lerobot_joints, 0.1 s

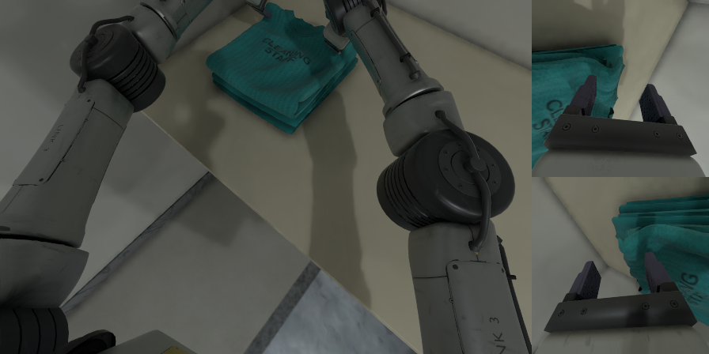R joints 91 -15 -87 26 58 -59 -23, 778 88 127, 68 3 -73, -70 32 -64, 70. L joints 86 25 -71 38 75 -56 -91, 826 304 126, 64 -14 -75, 74 -16 66, 68. Torso joints 180. Base. Head 26 66. Camera 213 26 506, 36 17 -92, 43 -90 0
{"right_j1.pos": 90.6, "right_j2.pos": -15.0, "right_j3.pos": -86.5, "right_j4.pos": 26.0, "right_j5.pos": 57.7, "right_j6.pos": -59.1, "right_j7.pos": -23.2, "right_grip.pos": 74, "left_j1.pos": 85.8, "left_j2.pos": 24.9, "left_j3.pos": -71.1, "left_j4.pos": 38.4, "left_j5.pos": 74.7, "left_j6.pos": -56.4, "left_j7.pos": -90.9, "left_grip.pos": 73, "t1.pos": 180.0, "forward.pos": 0.0, "left.pos": 0.0, "turn_left.pos": 0.0, "pan.pos": 25.7, "tilt.pos": 66.3}

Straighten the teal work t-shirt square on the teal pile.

{"right_j1.pos": 91.9, "right_j2.pos": -12.9, "right_j3.pos": -86.2, "right_j4.pos": 30.9, "right_j5.pos": 57.4, "right_j6.pos": -61.7, "right_j7.pos": -21.2, "right_grip.pos": 74, "left_j1.pos": 86.8, "left_j2.pos": 26.4, "left_j3.pos": -70.9, "left_j4.pos": 41.4, "left_j5.pos": 74.2, "left_j6.pos": -58.2, "left_j7.pos": -89.2, "left_grip.pos": 73, "t1.pos": 180.0, "forward.pos": 0.0, "left.pos": 0.1, "turn_left.pos": 0.0, "pan.pos": 25.6, "tilt.pos": 66.3}
